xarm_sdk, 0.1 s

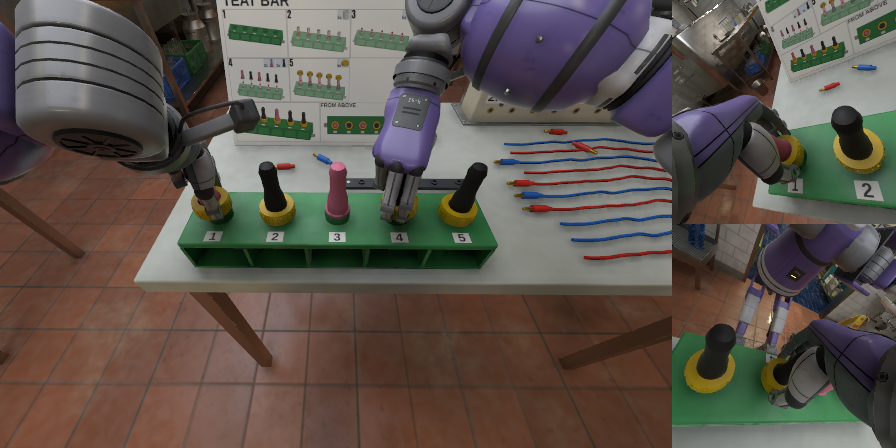R 467 -92 904, 0 0 -100, -93 37 0, 45, tips 15 17 124, 24 76 126, 6 76 125, -10 43 56. L 468 178 904, 0 0 -100, -91 -42 0, 44, tips 16 -17 124, 24 -75 125, 6 -77 125, -10 -43 56. Base. Head 0 50. Camera 198 0 1169, 64 0 -77, 0 -100 0
right.set_servo_cartesian([467.3, -91.8, 903.5, 179.8, 0.0, -111.7])
right.set_gripper_position(394)
right.move_thumb(14.9, 16.6, 124.1)
right.move_index(24.3, 76.4, 125.8)
right.move_middle(5.9, 76.0, 125.3)
right.move_ring(-10.0, 43.1, 56.0)
left.set_servo_cartesian([467.7, 177.8, 903.9, -179.8, 0.0, -64.9])
left.set_gripper_position(386)
left.move_thumb(15.9, -17.3, 124.1)
left.move_index(24.3, -74.8, 125.3)
left.move_middle(6.3, -76.9, 124.9)
left.move_ring(-9.9, -42.9, 55.9)
base.move(0.0, 0.0, 0.0)
head.move(0.0, 50.1)

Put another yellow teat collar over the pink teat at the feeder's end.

right.set_servo_cartesian([467.2, -91.9, 904.6, 180.1, 0.1, -86.3])
right.set_gripper_position(262)
right.move_thumb(15.9, 31.9, 121.3)
right.move_index(22.8, 67.5, 123.6)
right.move_middle(5.9, 69.3, 123.3)
right.move_ring(-9.9, 42.7, 56.0)
left.set_servo_cartesian([467.9, 176.9, 903.8, -179.9, 0.0, -37.5])
left.set_gripper_position(257)
left.move_thumb(15.5, -31.3, 121.5)
left.move_index(23.6, -68.8, 124.4)
left.move_middle(6.4, -68.8, 122.5)
left.move_ring(-9.9, -42.5, 56.2)
base.move(0.2, -0.2, 0.0)
